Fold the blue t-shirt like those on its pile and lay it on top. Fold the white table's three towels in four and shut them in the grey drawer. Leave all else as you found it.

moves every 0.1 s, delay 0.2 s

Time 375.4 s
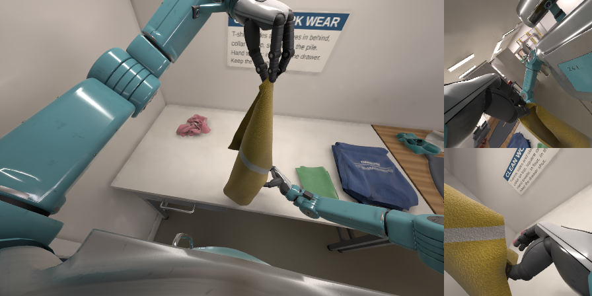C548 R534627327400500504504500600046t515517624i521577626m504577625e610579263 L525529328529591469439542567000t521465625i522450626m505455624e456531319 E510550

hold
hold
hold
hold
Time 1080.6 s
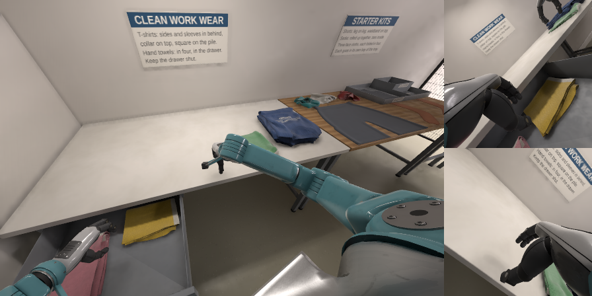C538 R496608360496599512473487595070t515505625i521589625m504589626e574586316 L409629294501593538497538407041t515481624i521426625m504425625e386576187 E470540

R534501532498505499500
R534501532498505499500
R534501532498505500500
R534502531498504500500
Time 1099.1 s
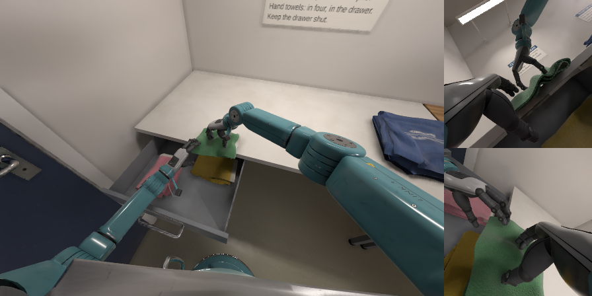C548 R494622368499600500422499563067t512503625i521588626m504582626e557560299 L469631357546555570470584454090t515506625i521401625m504401625e417605249 E505550

hold
hold
hold
hold
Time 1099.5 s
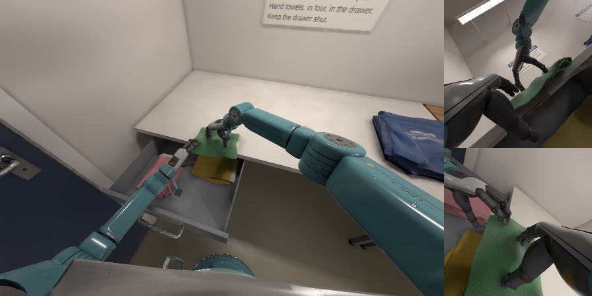C548 R494622368499600500422499563081t511499624i521596625m504594625e557560299 L469631357546555570470584454090t515506625i521401625m504401625e417605249 E505550

R501496500
R502489499500501499500
R504482499500503500500
R505479498501504501500
R506482497504506502500
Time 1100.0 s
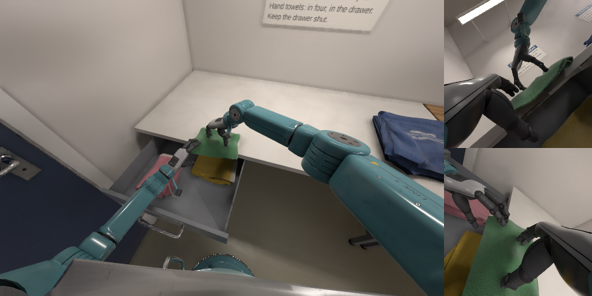C548 R494619368500600500423500564082t511499624i521596625m504596625e558559299 L469631357546555570470584454090t515506625i521401625m504401625e417605249 E505550

R507488493506509504500
R508491490508511507500
R508492487508511507500e533504493
R507494484508511507500e529507491
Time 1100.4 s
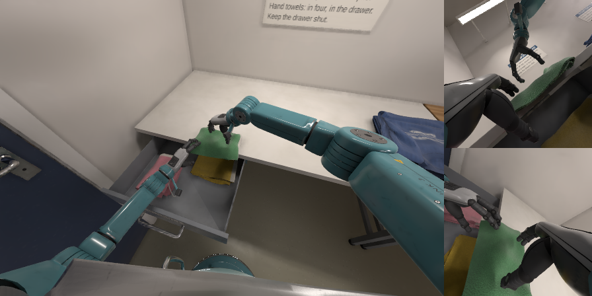C548 R497613367497600506429494570082t511499624i521596625m504596625e569557300 L469631357546555570470584454090t515506625i521401625m504401625e417605249 E505550

R506495483508511507500
R506496483508511507500
R506496483508511506500
R504498483509511506500
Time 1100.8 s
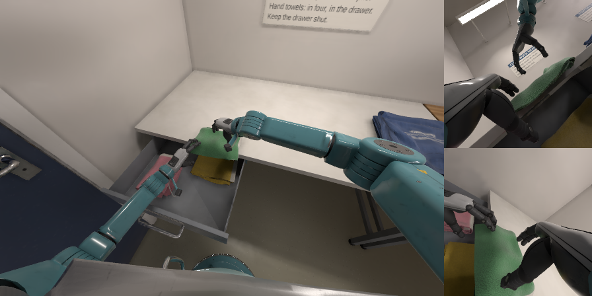C548 R500610360488597521445476580082t511499624i521596625m504596625e582561296 L469631357546555570470584454090t515506625i521401625m504401625e417605249 E505550

R503500484509510506500
R502502484510510505500
R501504483511510503500
R500507481511511503500
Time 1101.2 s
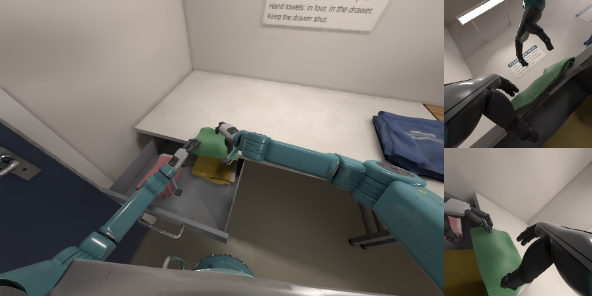C548 R502609354483592535460461583082t511499624i521596625m504596625e587571289 L469631357546555570470584454090t515506625i521401625m504401625e417605249 E505550

R499509480511511503500e493526482
R498511480511510502500
R498512482511510502500
R498514484511510503500
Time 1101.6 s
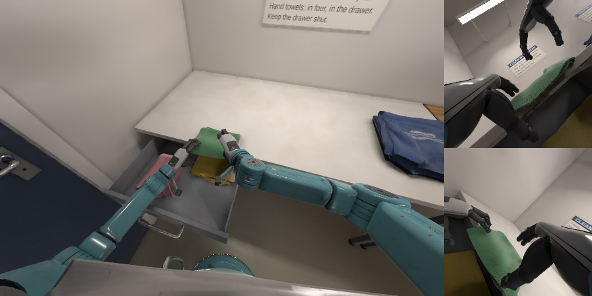C548 R502611346486584552476446581082t511499624i521596625m504596625e586583281 L469631357546555570470584454090t515506625i521401625m504401625e417605249 E505550

R498515487512510503500
R499516491512510502500
R498518495511510501500
R499521500510510501500
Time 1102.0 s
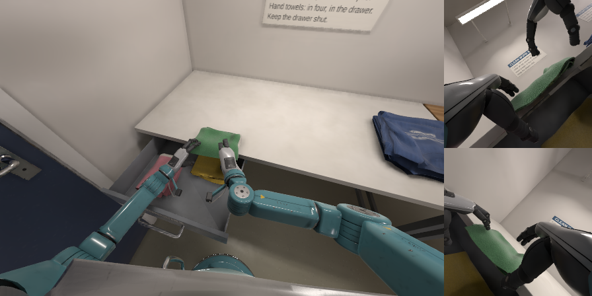C548 R501617340491574566490433573082t511499624i521596625m504596625e581593272 L469631357546555570470584454090t515506625i521401625m504401625e416605249 E505550

R500524503510509500500e478509493
R501522504508507500500e481505496
R501517504506505500500
R501509502
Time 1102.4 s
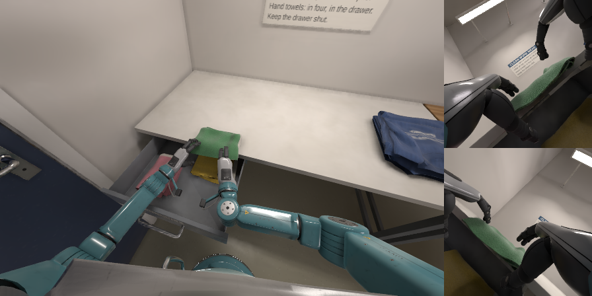C548 R502626341500563577500423563082t511499624i521596625m504596625e572599267 L469631357545555570470584454090t515506625i521401625m504401625e417605249 E505550

hold
R501500500500500500500
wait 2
R500501505 L503499503
R501501510 L506499506
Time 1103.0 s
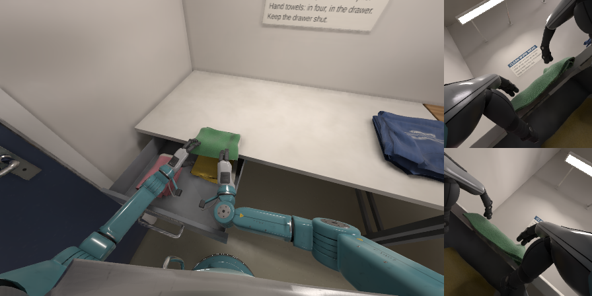C548 R502629342503560580502420560082t511499624i521596625m504596625e568600266 L469631357545555570470584454090t515506625i521401625m504401625e417605249 E505550

R502500515501500500500 L510499509
R502499518 L512499510
R502499518 L512498511
R503499517501500500500 L511498511
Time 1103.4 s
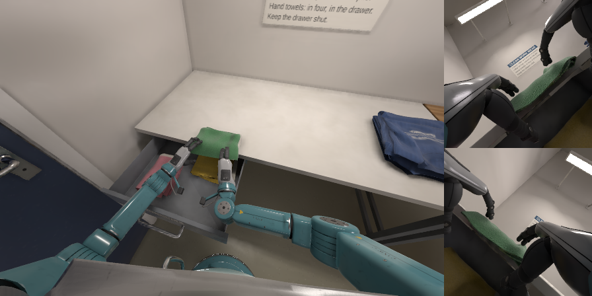C548 R503629345503560580502420560082t511499624i521596625m504596625e567599268 L471631359546555570470584454090t515506625i521401625m504401625e418605251 E505550

R503499516 L509498510
R503499516 L508499509
R503499515 L507499509
R503499514 L506498509
